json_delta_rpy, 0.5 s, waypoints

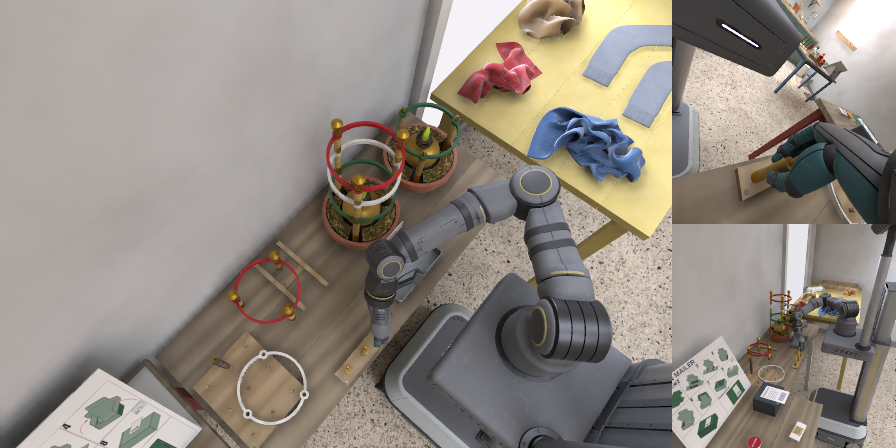R 309 165 65, 0 0 -100, -58 81 -1, 9, tips 13 28 104, 20 49 105, 5 49 105. Base. Camera 255 350 1106, 27 -28 -92, -75 -66 -2

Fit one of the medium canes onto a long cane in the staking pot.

{"arm": {"position": {"x": 10.6, "y": -44.2, "z": 137.9}, "rotation": {"roll": -0.4, "pitch": -0.2, "yaw": -17.2}, "grip": 0.00, "thumb": {"thumb_x": 0.1, "thumb_y": 4.9, "thumb_z": -1.3}, "index": {"index_x": -0.4, "index_y": -2.1, "index_z": -0.7}, "middle": {"middle_x": -0.2, "middle_y": -2.1, "middle_z": -0.5}}, "base": {"forward": 0.2, "left": 0.2, "turn_left": 0.0}}
